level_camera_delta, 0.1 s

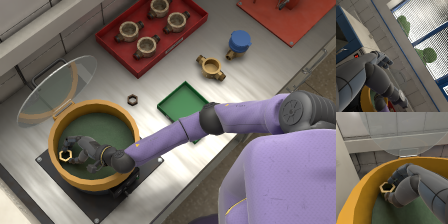R -233 1252 408, -70 68 -21, -39 -12 92, 23, tips 16 25 104, 26 63 107, 7 63 107. L -21 912 61, 1 -17 98, 100 -8 -3, 83, tips 17 11 104, 26 -92 107, 7 -92 107. Camera 1408, 5 91 41, 100 -6 0

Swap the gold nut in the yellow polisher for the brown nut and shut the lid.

R513476507500501500485t504517495i500484495m500491498 L500500500500500500500
